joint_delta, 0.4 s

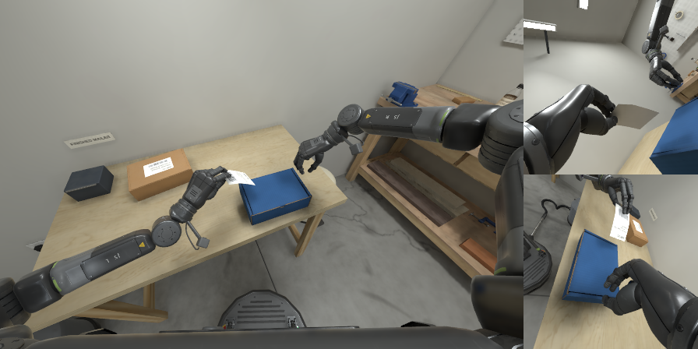R joints 104 37 -126 76 -31 52 101, 511 -173 1013, 0 0 -100, 2 100 0, 13, tips 15 33 124, 24 61 126, 7 61 126, -10 40 66, -21 39 60. L joints 22 56 -58 119 -92 -29 128, 446 110 1053, 80 -46 -38, -23 36 -91, 0, tips 15 -43 123, 23 -54 125, 6 -53 124, -10 -43 56, -22 -42 51. Torso joints 389. Base. Head -1 48. Camera 71 -1 1480, 67 -1 -74, -2 -100 0

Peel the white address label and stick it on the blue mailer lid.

R501501500501500500500501t500500500i501501499m500500500r500500499l499500499 L616354418399396590604500t501490496i498506498m500505497r500500500l500500500 B500500500
